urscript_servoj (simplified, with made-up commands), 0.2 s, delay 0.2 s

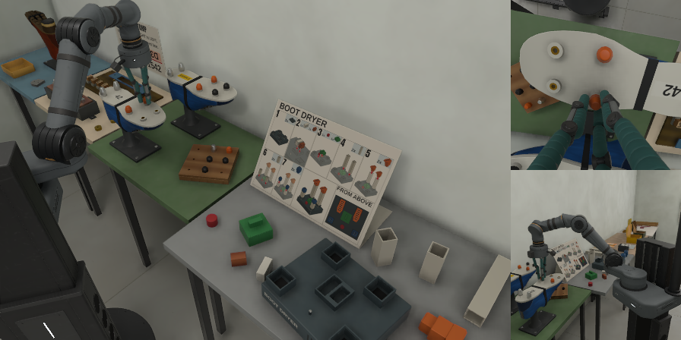R joints 79 -49 36 70 -27 90 -52, 460 -369 247, -1 0 -100, 7 100 0, 22. Torso joints 810. Base. Camera -899 -469 992, 75 -16 -65, -24 -97 -4
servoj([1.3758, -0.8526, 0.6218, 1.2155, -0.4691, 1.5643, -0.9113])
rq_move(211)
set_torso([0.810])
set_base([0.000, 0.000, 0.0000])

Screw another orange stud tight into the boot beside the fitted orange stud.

servoj([1.3666, -0.8383, 0.6179, 1.2238, -0.4617, 1.5583, -0.0737])
rq_move(219)
set_base([0.000, 0.000, 0.0001])
